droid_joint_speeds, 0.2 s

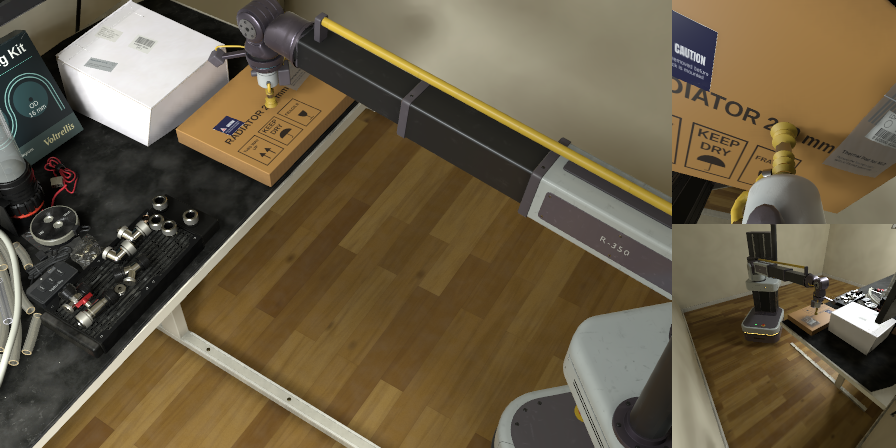R joints -42 96 211 198 0 -96 136, 711 589 760, 0 0 -100, 100 -7 0, 0. Torso joints 368. Camera -462 654 1783, 64 -10 -76, -19 -98 -3

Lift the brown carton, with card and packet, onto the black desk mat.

[0.00, -0.04, 0.001, 0.001, 0.00, 0.04, 0.00, 1.00, 0.000]
